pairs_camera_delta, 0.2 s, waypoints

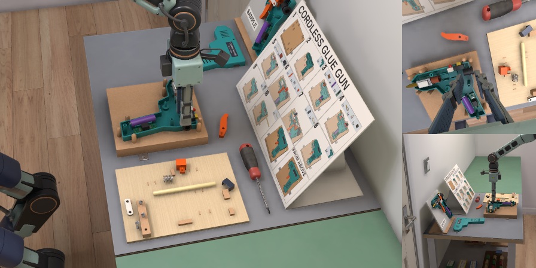R -40 -52 1371, -3 68 73, 22 72 -66, 30. Base. Camera 1880, 3 -68 -73

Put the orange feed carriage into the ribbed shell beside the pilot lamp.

position x=-2 y=-19 z=+4 rotation rx=+0.3 ry=-8.1 rz=-8.7 | base forward=+0 left=+0 turn_left=+0.0
